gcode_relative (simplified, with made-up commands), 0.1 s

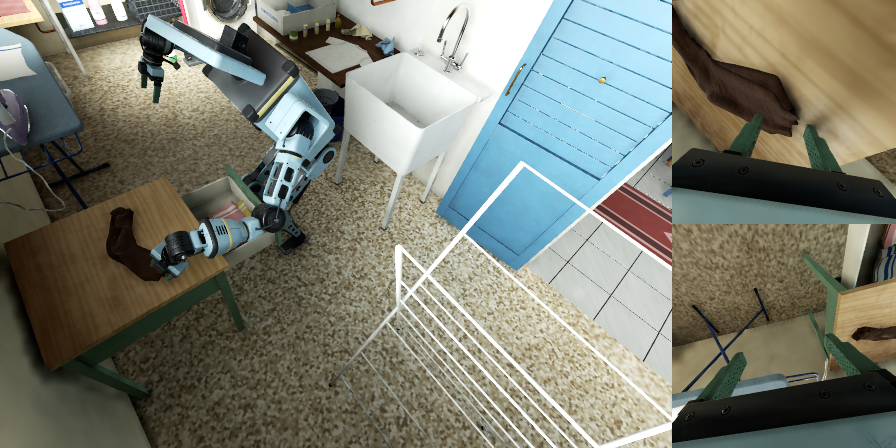R 406 -316 962, 41 0 -91, 0 100 0, 110. L 694 328 741, 40 -34 -85, -28 84 -47, 58. Base. Camera 645 1052 1806, -43 -40 -81, -77 62 10

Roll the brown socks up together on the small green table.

T2 G91 G1 X0.2 Y-1.7 Z0.8 A1.9 B1.3 C-0.2 S57.5
